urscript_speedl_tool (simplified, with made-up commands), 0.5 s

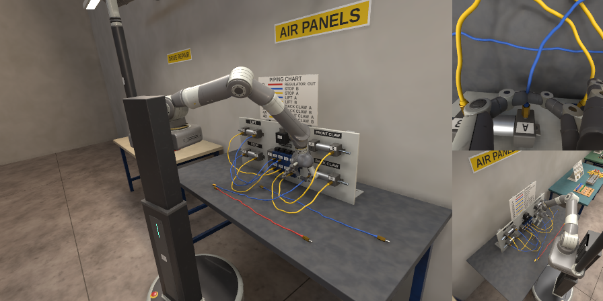R 364 597 1181, 14 98 11, -63 0 78, 0, tips 0 -11 157, 30 116 164, 0 7 159, -30 118 163. Base. Camera 701, -3 31 95, 100 10 0

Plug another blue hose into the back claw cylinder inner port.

speedl(in_tool([-0.021, 0.002, 0.001, 0.00, 0.00, 0.00]), a=5)
rq_move(255)
set_thumb([0.000, 0.000, 0.000])
set_index([0.000, -0.023, 0.013])
set_middle([0.000, 0.000, 0.000])
set_ring([0.000, -0.012, 0.008])
set_base([0.000, 0.000, -0.002])
